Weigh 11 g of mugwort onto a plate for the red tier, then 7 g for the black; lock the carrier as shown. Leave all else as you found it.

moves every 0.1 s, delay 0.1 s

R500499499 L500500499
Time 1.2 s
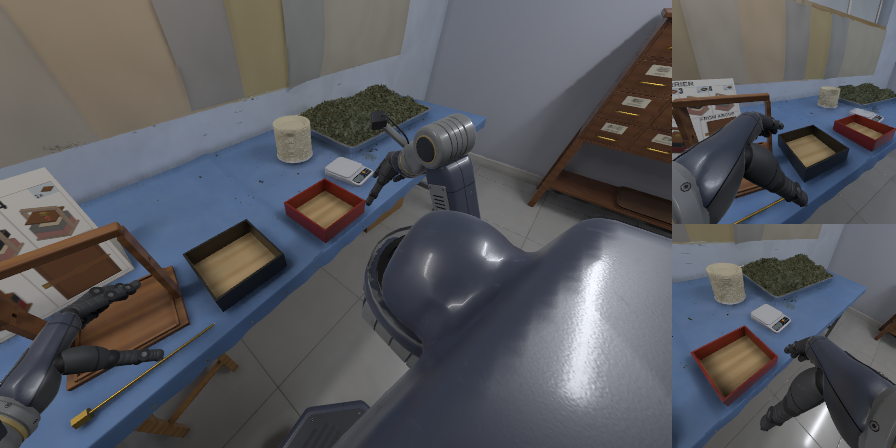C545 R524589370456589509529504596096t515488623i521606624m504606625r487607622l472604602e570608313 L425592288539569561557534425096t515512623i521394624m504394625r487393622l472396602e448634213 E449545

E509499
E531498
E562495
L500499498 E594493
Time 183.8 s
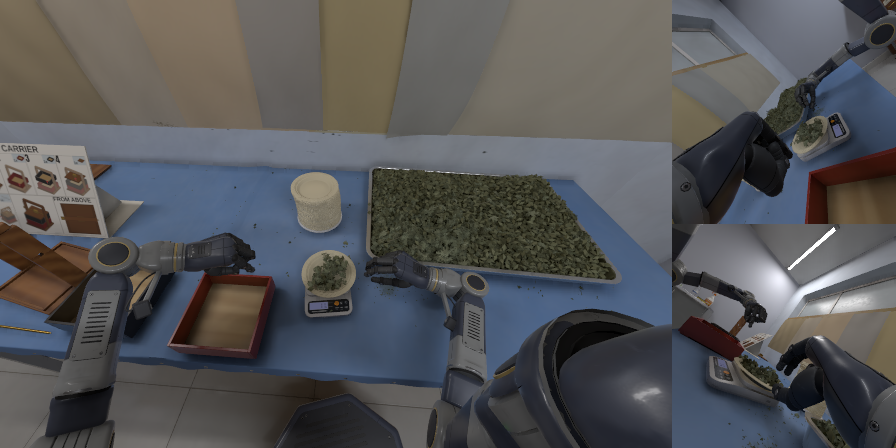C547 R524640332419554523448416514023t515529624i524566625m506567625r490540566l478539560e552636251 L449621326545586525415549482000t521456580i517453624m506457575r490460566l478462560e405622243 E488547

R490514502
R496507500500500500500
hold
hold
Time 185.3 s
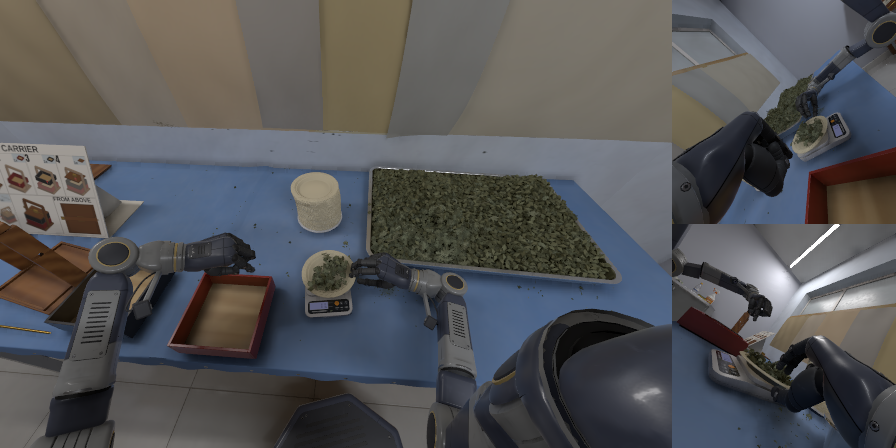C547 R515645335419555522447416515026t515527624i524567626m506568625r490540566l478539560e552636250 L449621326545586525415550482000t521456580i517453624m506457575r490460566l478462560e405622243 E488547

R491499502
R492499501
R495499500
hold
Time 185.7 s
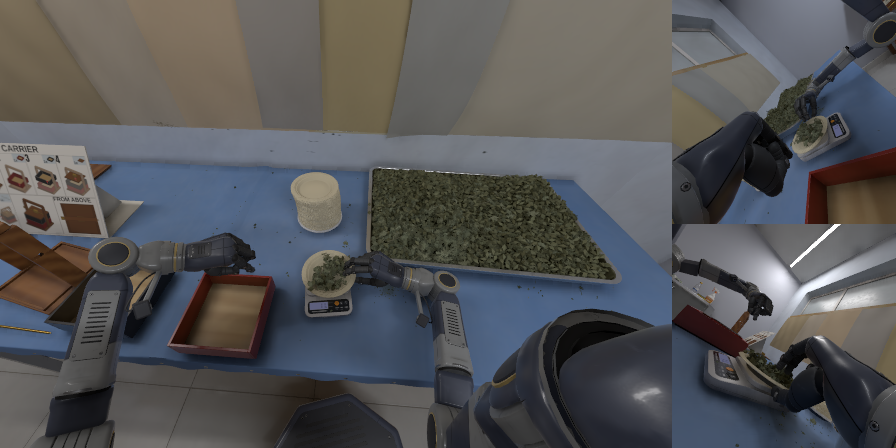C547 R511645336419555522447416515026t515527624i524567626m506568625r490540566l478539560e552636251 L449621326545586525415550482000t521456580i517453624m506457575r490460566l478462560e405622243 E488547

R500500499
hold
Rt500505500i500495500m500497501
R501500499t500506500i500494500m500496501
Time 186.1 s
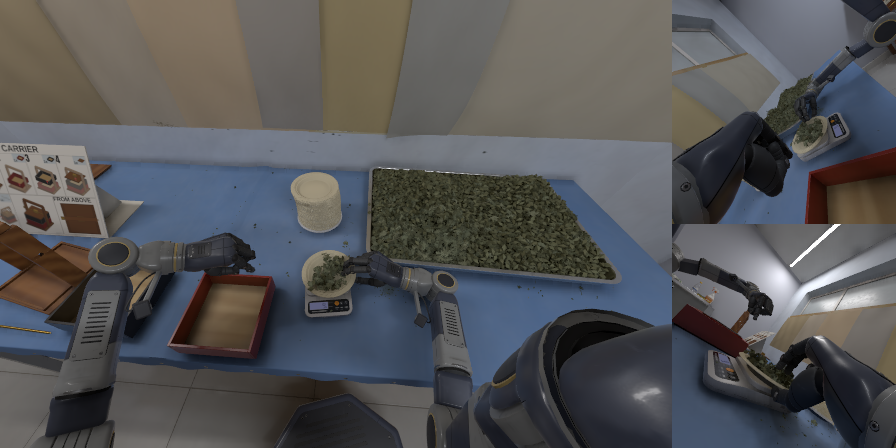C547 R510645336419555522447416515026t515527624i524567626m506568625r490540566l478539560e552636250 L449621326545586525415550482000t521456580i517453624m506457575r490460566l478462560e405622243 E488547

R502500499i500494500m500495500
Rt500504500i500494500m500494500
Rt500504500i500494500m500494500
R501500499t500504500i500494500m500495500
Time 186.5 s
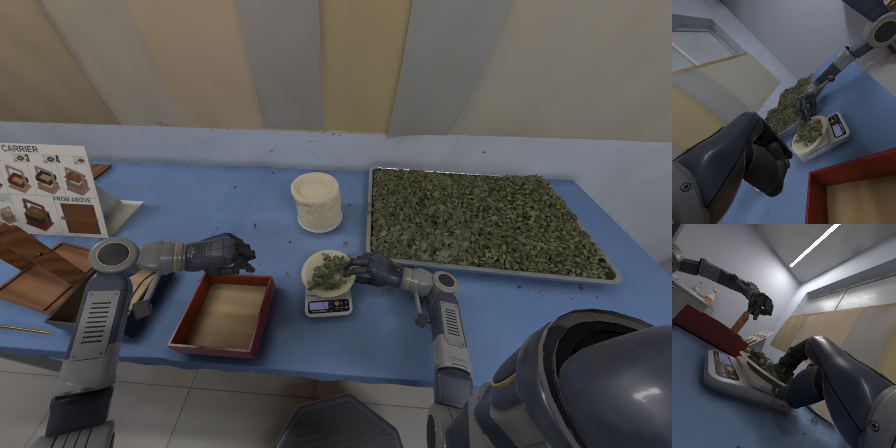C547 R511645336419555522447416515014t515533624i524560626m506562625r490540566l478539560e552636250 L449621326545586525415550482000t521456580i517453624m506457575r490460566l478462560e405622243 E488547

R502500499t500504500i500493500m500494500
R502500499t500505500i500494500m500494500
Rt499505500m500494500
R501500499t500502500i500496499m500498500
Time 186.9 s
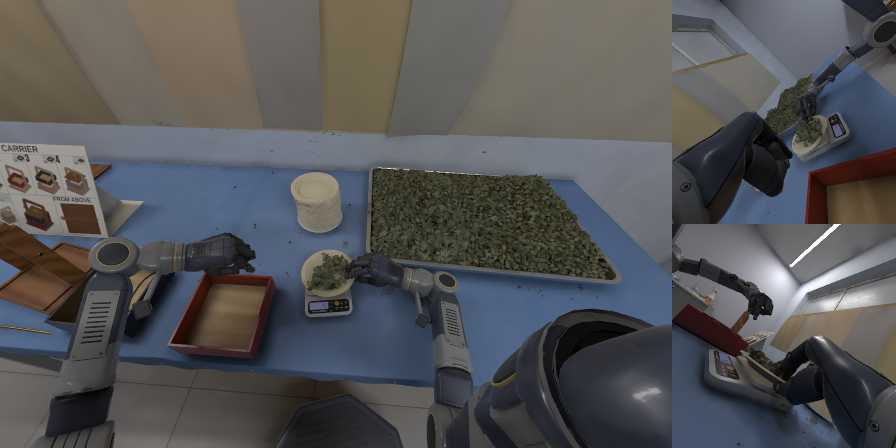C547 R511645336419555522447416515002t516537625i524553626m506555626r490540566l478539560e552636251 L449621326545586525415550482000t521456580i517453624m506457575r490460566l478462560e405622243 E488547

Rt500506498i498494498m500498498r500500499l501500499
Rt501513494i497491496m500495496r500500497l501500497
Rt502518493i497490496m500493496
Rr500500497l501500497
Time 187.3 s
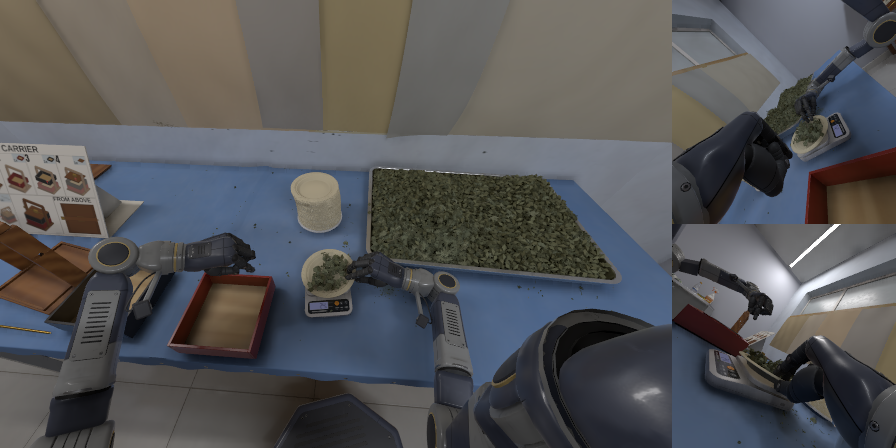C547 R511646336419555522447416515000t515539624i524551626m506552625r490540565l479539559e552636251 L449621326545586525415550482000t521456580i517453624m506457575r490460566l478462560e405622243 E488547

Ri498490496r500500497l501500497
Ri497489496
Rt502515494r500500497l500500498
Rr499500497l500500498
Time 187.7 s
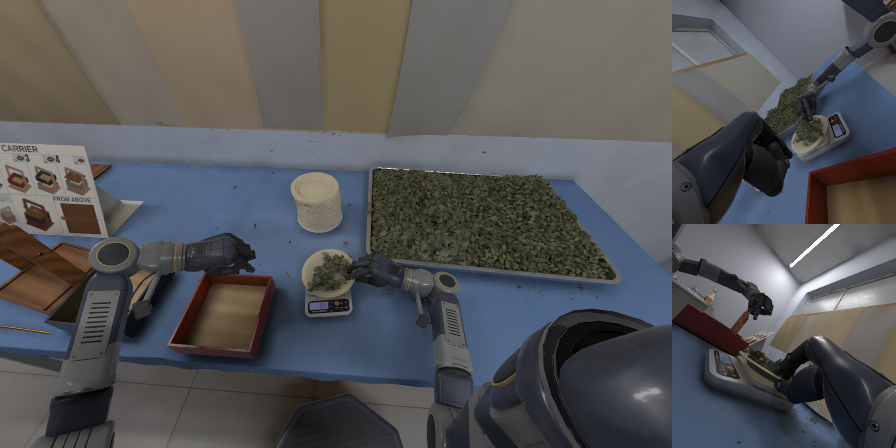C547 R511646336419555522447416515000t515540624i525552626m507552625r491540561l480539555e552636251 L449621326545586525415550482000t521456580i517453624m506457575r490460566l478462560e405622243 E488547

R500499499500500501500 L499499499500499500500
R500496499501500502500r500501498l500501498 L489494500499496499500
R501491499501500504500 L475489501499491498500
R501488499502500505500 L467486501498489498500
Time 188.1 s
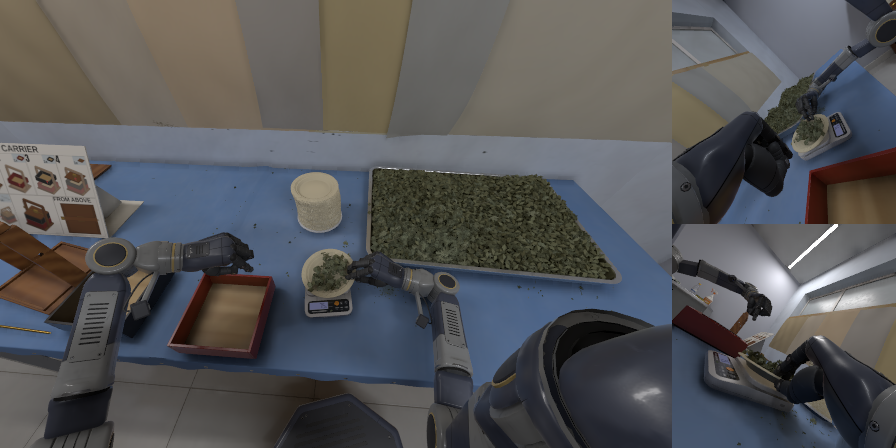C547 R511645336418553523449415514000t515540624i524551626m507552625r490540558l479540553e552636250 L447620326544586526416550480000t521456580i517453624m506457575r490460566l478462560e404622242 E488547

R500486499502500505500r499501499l500501499 L467485501498489498500
R500484499501500505500 L467485502498489498500e490493494
R501482499501500504500 L467485502498489498500e489492494
R501479499501500503500r500501499l500501499 L467485501498488498500e490493495
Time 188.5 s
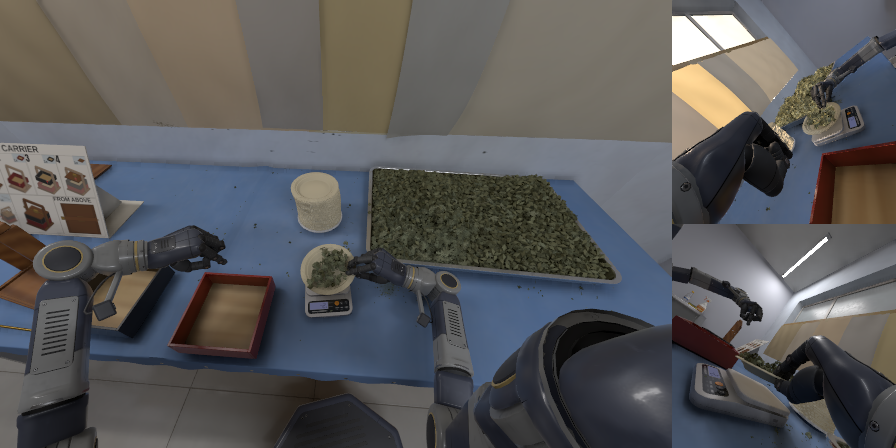C547 R511639336415546524455411513000t515540624i524551626m507552625r490541557l479541551e552636250 L432614328542585531422552464000t521456580i517453624m506457575r490460566l478462560e401620240 E488547

R501475499501500503500 L467486501498488498500
R501474499 L467486501498489498500
R501474499501500502500 L468485502498489498500
R501474499 L468485502498489498500
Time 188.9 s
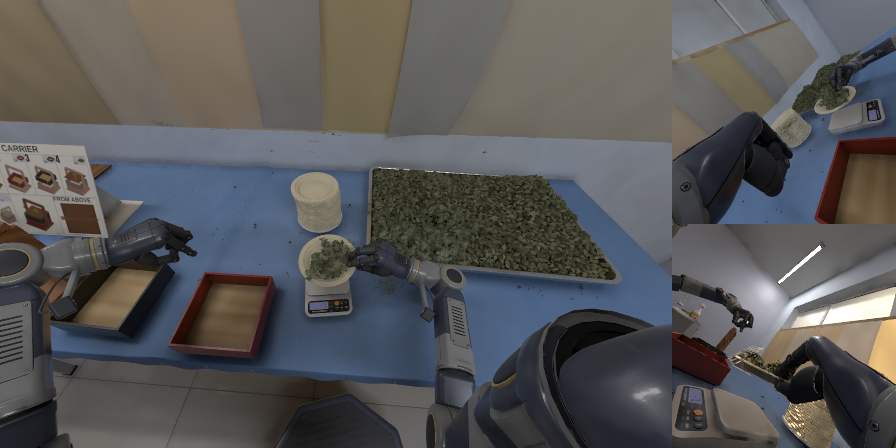C547 R511628336413543524458410511000t515540624i524551626m507552625r490542556l478542551e552636251 L417608329540585535432553449000t521456580i517453624m506457575r490460566l478462560e397617238 E488547

R501475499500500502500 L468486501498489498500
R500483499 L479490500499492499500
hold
hold
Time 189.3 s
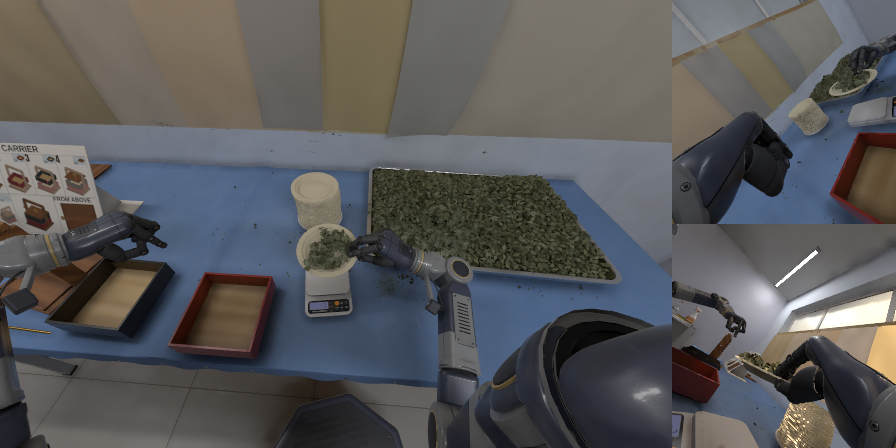C547 R511618336412541524460409511000t515540624i524551626m507552625r490542556l478542551e553636251 L404602330537585539442553438000t521456580i517453624m506457575r490460566l478462560e394614237 E488547

hold
hold
Rt503516494r500501500
L501499499
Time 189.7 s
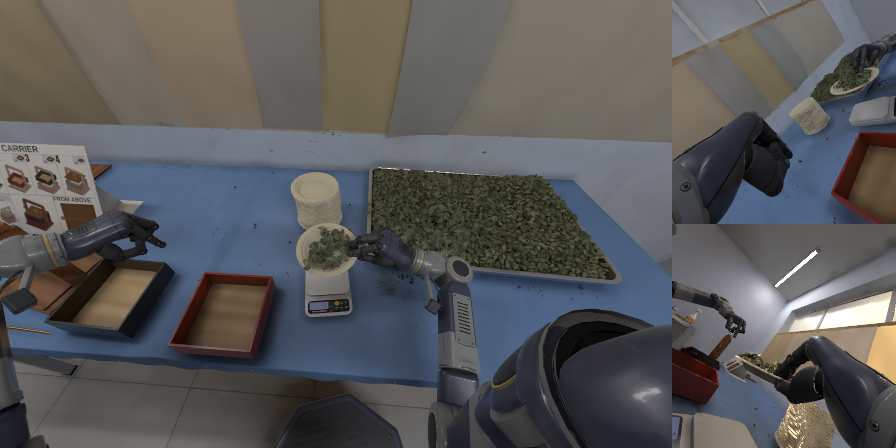C547 R511618336412541524461409511000t515540624i524551626m507552625r490542556l478542551e553636251 L404602330536585539442553438000t521456580i517453624m506457575r490460566l478462560e394614237 E488547

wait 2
B499501499
B497507497
L501499499 B493515495
L499499498500500500500 B489524491
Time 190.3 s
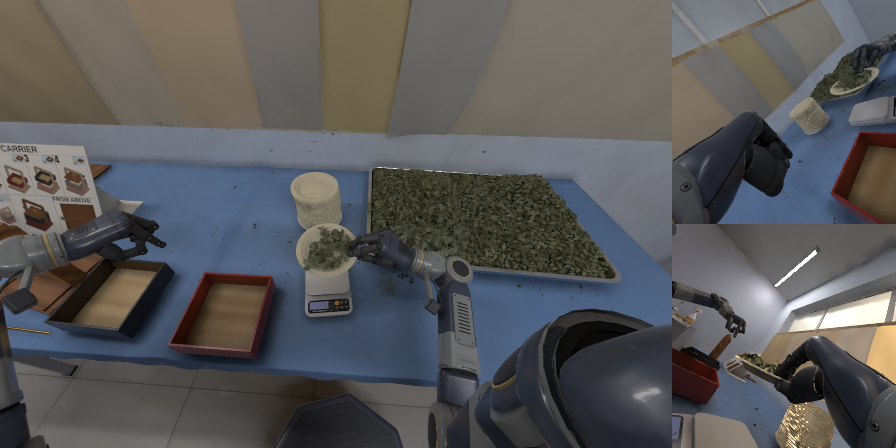C547 R511618336412541524461409511000t515540624i524551626m507552625r490543556l478542551e552636251 L404602329536585539442553438000t521456580i517453624m506457575r490460566l478462560e393614236 E488547

R498498497501500500500 B486532488
B482540485
B479546482
B477551480
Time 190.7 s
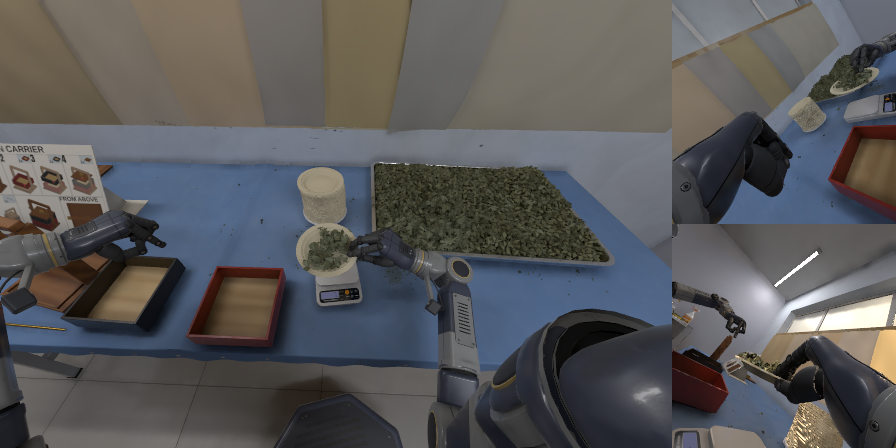C547 R511618336412540524461409511000t515540624i524551626m507552625r490543556l478542551e552636251 L404602329536585539442553438000t521456580i517453624m506457575r490460566l478462560e393614236 E488547

B476555479
B474559478
B473561476
B473561476
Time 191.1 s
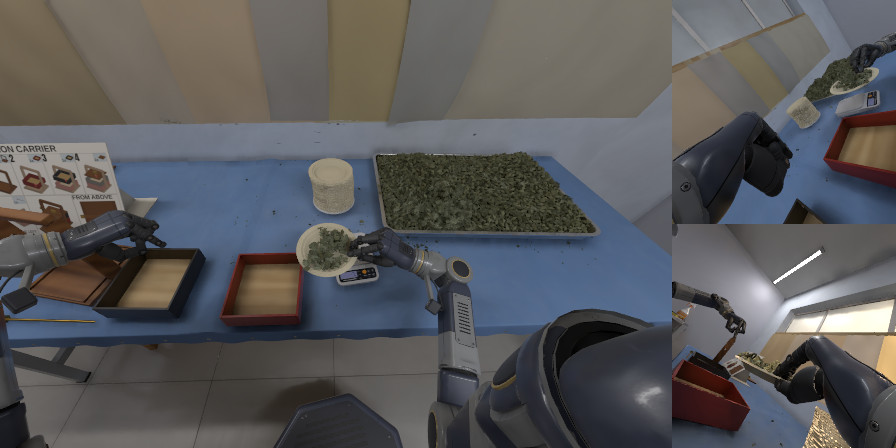C547 R511618336412540524461409511000t515540624i524551626m507552625r490543556l478542551e553636251 L404602330536585539442553438000t521456580i517453624m506457575r490460566l478462560e394614237 E488547

B474560477
Rt504516494 B475559478
B476555479
B478550480
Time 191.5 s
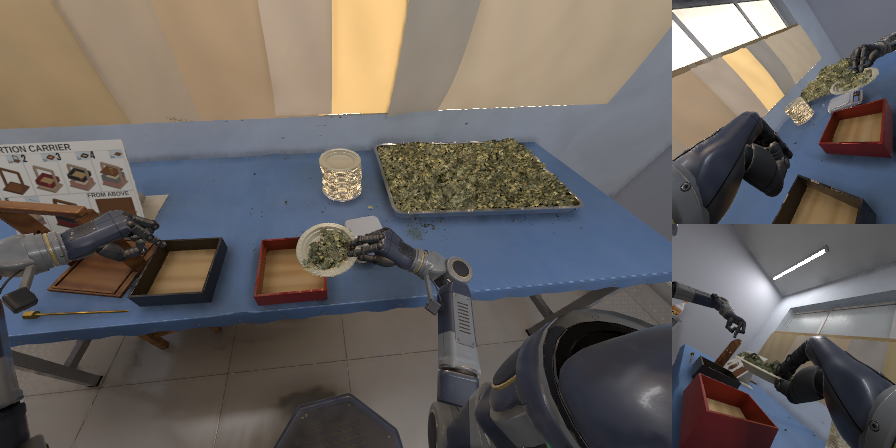C547 R511618336412541524461409511000t515540624i524551626m507552625r490543556l478542551e553636252 L404602330536585539442553438000t521456580i517453624m506457575r490460566l478462560e394614237 E488547

B480545483
B483538485
B486530488
B489522491
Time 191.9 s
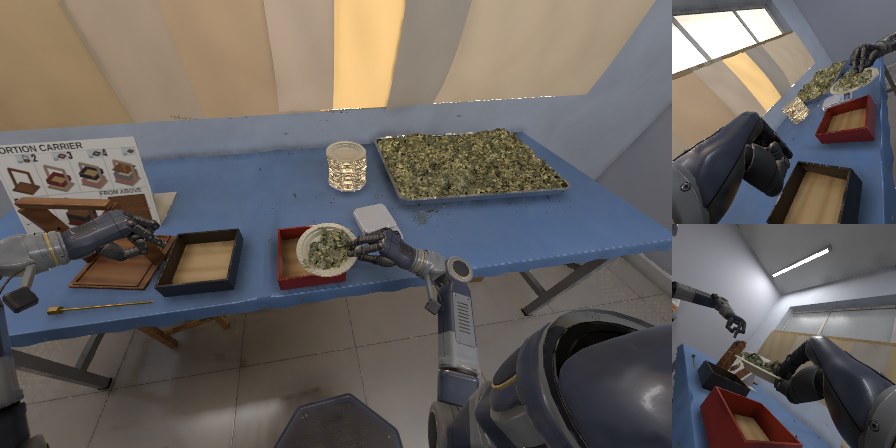C547 R512618336412541524461409511000t516540624i524551626m507552625r490543556l478542551e554636252 L405602330536585539442553438000t521456580i517453624m506457575r490460566l478462560e395614238 E488547

B493514495
hold
hold
hold
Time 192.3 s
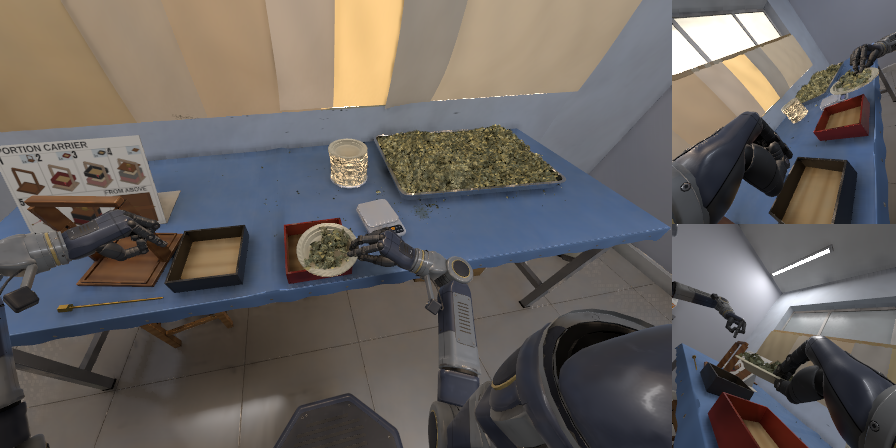C547 R512618336412541524461409511000t516540624i524551626m507552625r490543556l478542551e554636252 L405602330536585539442553438000t521456580i517453624m506457575r490460566l478462560e395614238 E488547

hold
hold
R494501505499504500500 L500499498
R490503512497509500500
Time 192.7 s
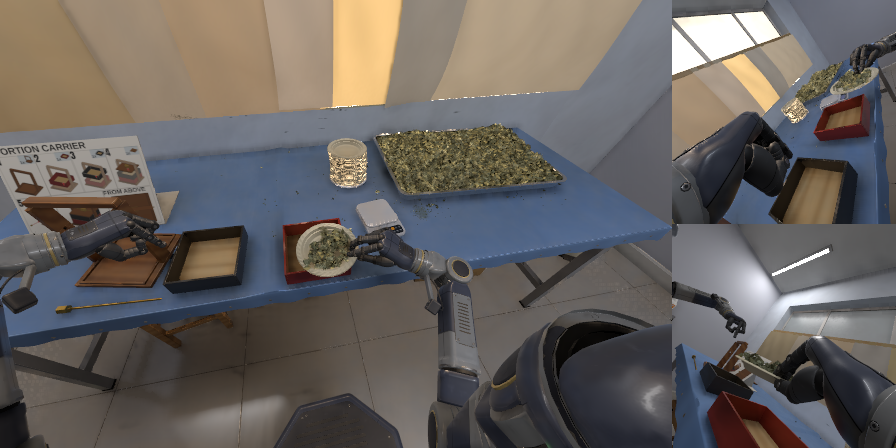C547 R511618336412541524461409511000t516540624i524551626m507552625r490543556l478542551e553636251 L404602330536585539442553438000t521456580i517453624m506457575r490460566l478462560e394614237 E488547

R488503514497510501500t501516494m499493496
R488503514497510501500
R488503514497510500500
R488502513498510500500
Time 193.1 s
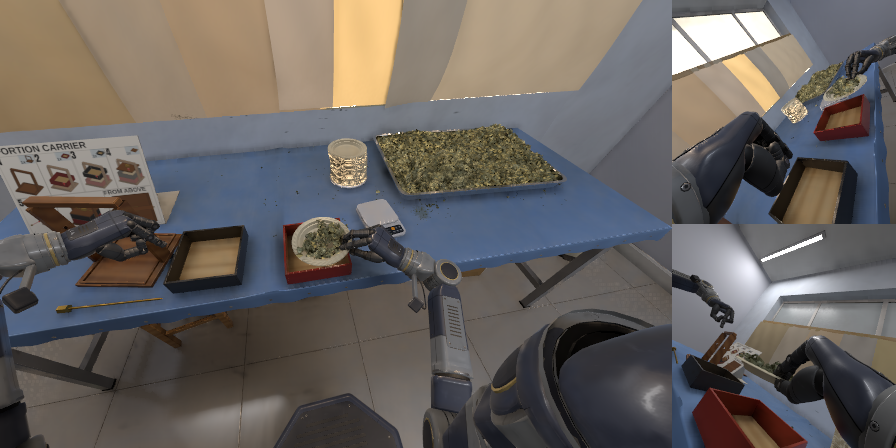C547 R506620343416542534464409520000t515540624i524551626m507552625r490543556l478542551e550636249 L404602330536585539442553438000t521456580i517453624m506457575r490460566l478462560e394614237 E488547

R488503513498510501500
R487503514497510501500
R487503514497511500500
R489502512497510500500
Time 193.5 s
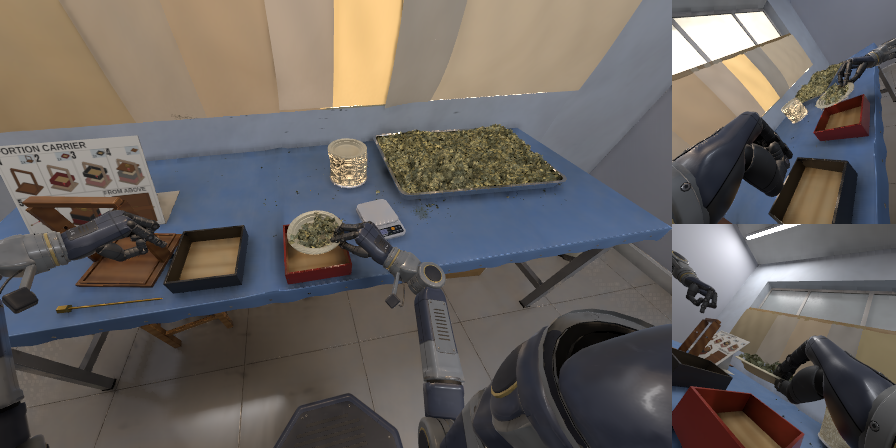C547 R500621350421543545468410530000t515540624i524551626m507552625r490543556l478542551e548636247 L404602330536585539442553438000t521456580i517453624m506457575r490460566l478462560e394614237 E488547

R494501507
R498500502500502501500
hold
hold
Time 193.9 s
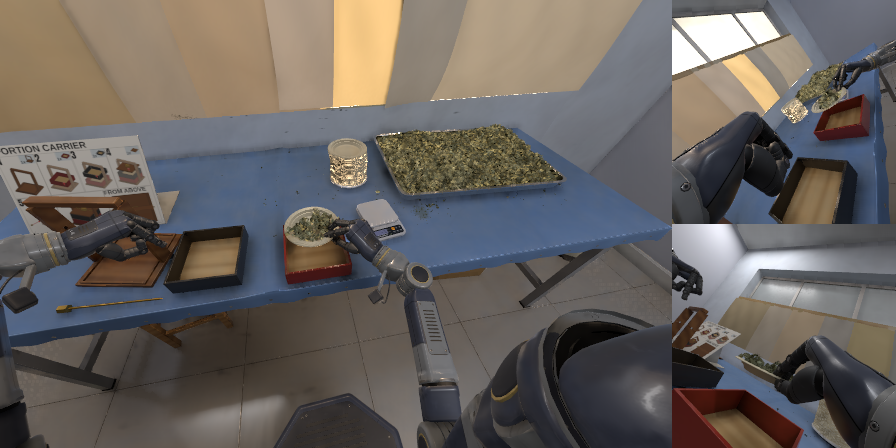C547 R497622354426544551471411535000t515540624i524551626m507552625r490543556l478542551e548635246 L404602330536585539442553438000t521456580i517453624m506457575r490460566l478462560e394614237 E488547

hold
hold
hold
hold
hold
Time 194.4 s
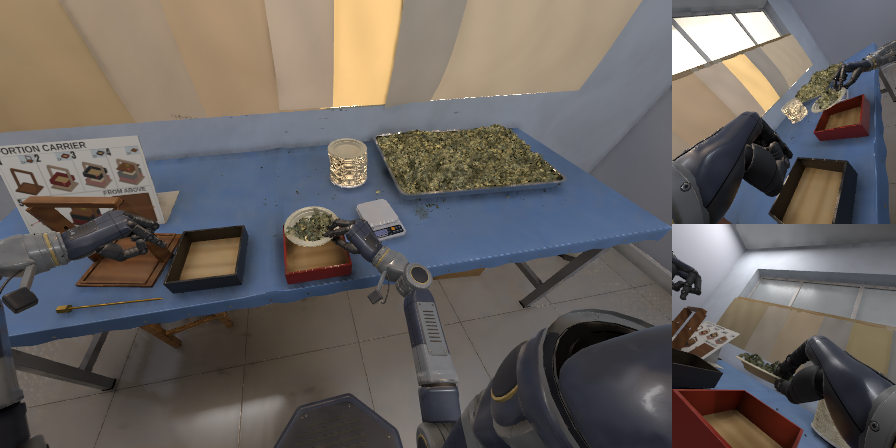C547 R497622354426544551471411535000t515540624i524551626m507552625r490543556l478542551e548635246 L404602330536585539442553438000t521456580i517453624m506457575r490460566l478462560e394614237 E488547

R501507499499500497500
R500514500497500495500
R500516501496500495500
R500516501496500495500
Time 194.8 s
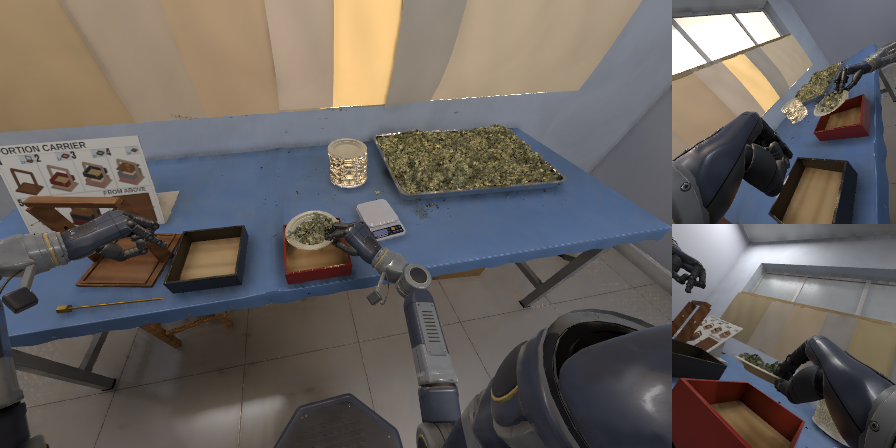C547 R497626354428549549467413537000t515540624i524551626m507552625r490543556l478542551e548635246 L404602330536585539442553438000t521456580i517453624m506457575r490460566l478462560e394614237 E488547

R500516500496500495500
R500516500496501495500
R499516500496501494500
R499515500496500495500
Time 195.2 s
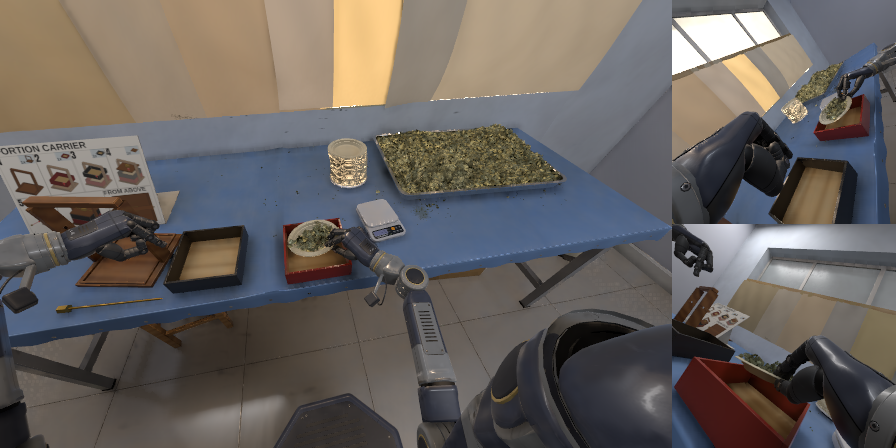C547 R497634354433557547461419543000t515540624i524551626m507552625r490543556l478542551e548635246 L404602330536585539442553438000t521456580i517453624m506457575r490460566l478462560e394614237 E488547

R500509500497500497500
hold
hold
hold
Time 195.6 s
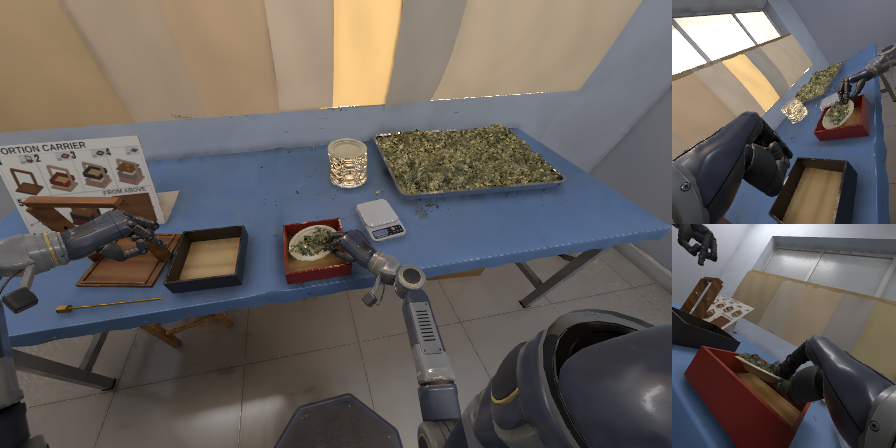C547 R496638354435562544457422546000t515540624i524551626m507552625r490543556l478542551e548635246 L404602330536585539442553438000t521456580i517453624m506457575r490460566l478462560e394614237 E488547

hold
hold
R501504500499500498500t503515495m499494497
R500509500498500496500t502512496i498492497m499495498
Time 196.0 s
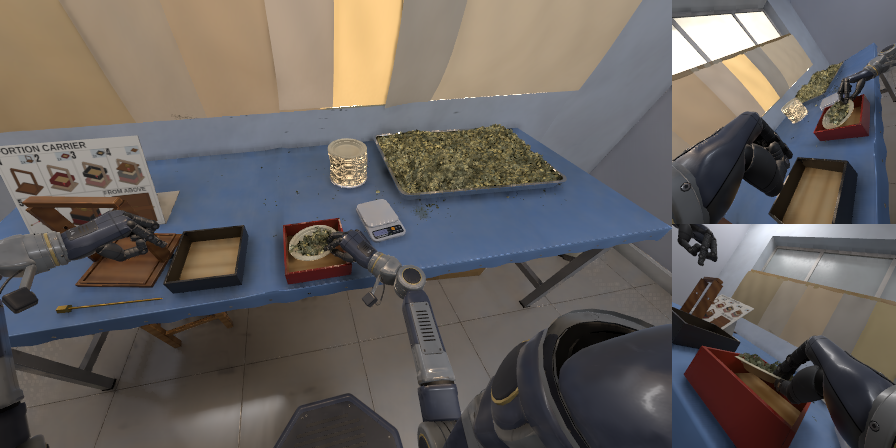C547 R496638354435562544457422546000t515540624i524551626m507552625r490543556l478542551e548635246 L404602330536585539442553438000t521456580i517453624m506457575r490460566l478462560e394614237 E488547

R499509500497500496500t502509497i498493497m499496498
R500508500497500495500t502508498i498494498m499497499
R500507500497500495500t502507498i499495498
R500505500496500495500t502506498m500497499r500500501l500499501
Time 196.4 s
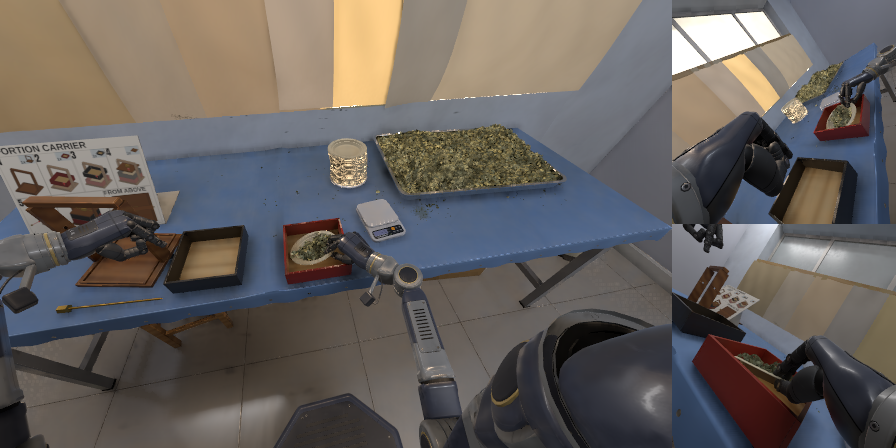C547 R496643355440569541451428549000t515539624i524551626m506553625r490543556l478542551e549636247 L404602330536585539442553438000t521456580i517453624m506457575r490460566l478462560e394614237 E488547

R500504500496500495500
R499503500496500495500t502507498i499498499m500498499r500499502l501499502
R499503500497500495500t502507498
R500503500497500495500t501507498i499497499r500499502l501500502
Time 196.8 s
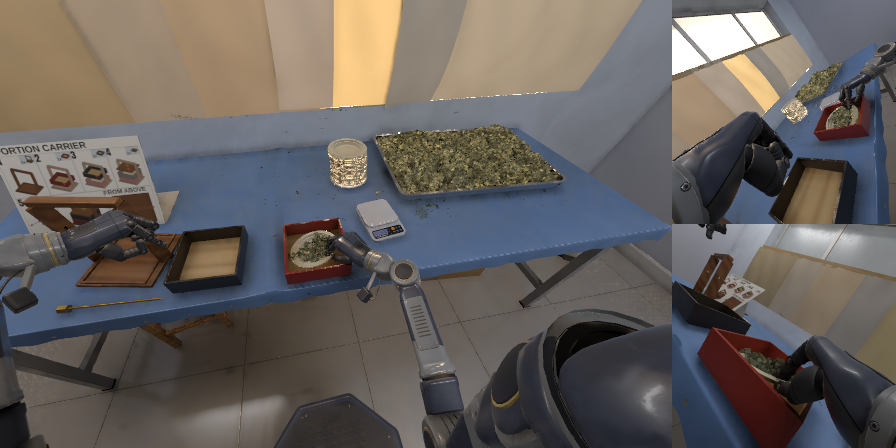C547 R496645355446575537446435554000t515537625i524549625m506552625r490542558l478541552e551636249 L404602330536585539442553438000t521456580i517453624m506457575r490460566l478462560e394614237 E488547

R500503499496500494500
R500503499496500494500l500500501
R500503500496500495500t501508498i499497499
R500503500496500495500r500500501
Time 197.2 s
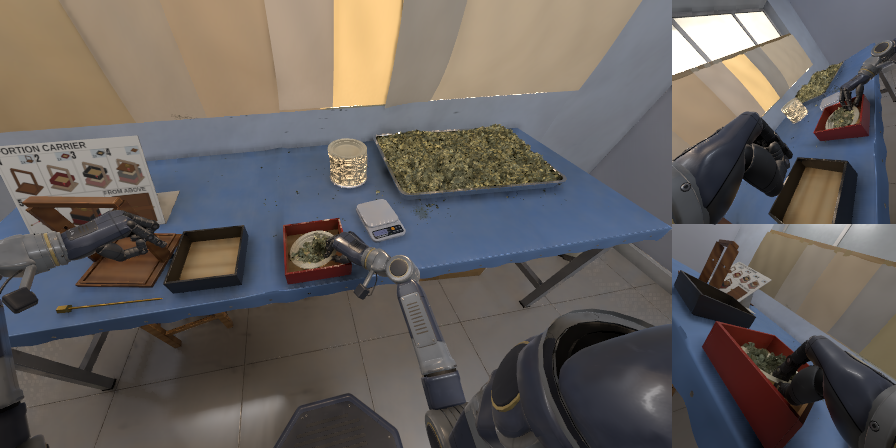C547 R496646355452582533441443557001t514535625i524549625m506552625r490541559l479541554e553636251 L404602330536585539442553438000t521456580i517453624m506457575r490460566l478462560e394614237 E488547

R500503500497500494500l500500501
R500503500497500494500
R500504499496500495500
R501504499496500495500
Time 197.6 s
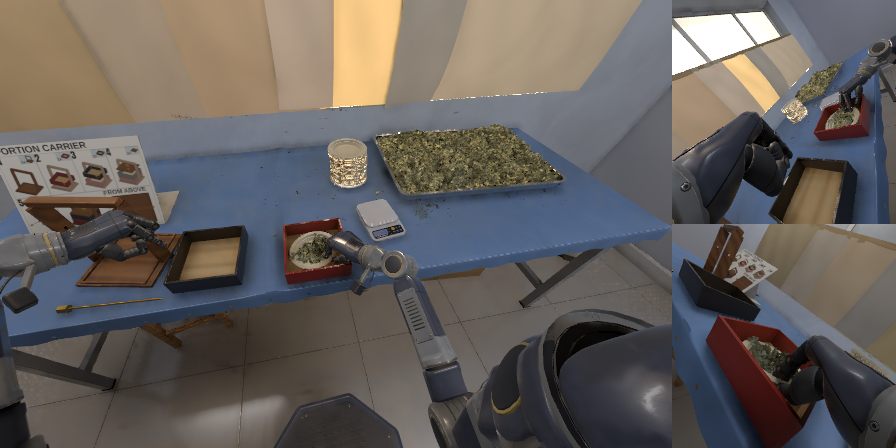C547 R496648355459587528437451560003t514533626i524550626m506553625r490541560l478541555e556635255 L404602330536585539442553438000t521456580i517453624m506457575r490460566l478462560e394614237 E488547

R501503500496500494500
R500503500496500494500e511498513
R500503499496500495500
R501502500496500495500
